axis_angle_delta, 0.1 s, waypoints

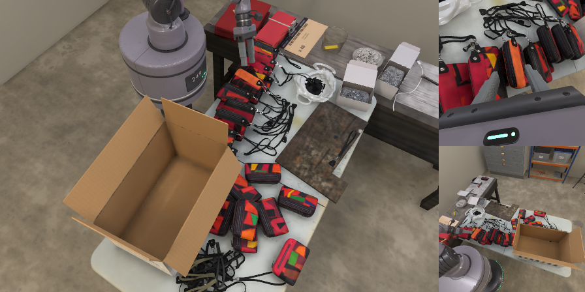R 304 171 126, 43 -43 -80, -8 -90 44, 56. Camera 749 -745 1127, -28 43 -86, 85 53 -1

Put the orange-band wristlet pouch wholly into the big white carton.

position: 0.0 0.0 -0.1
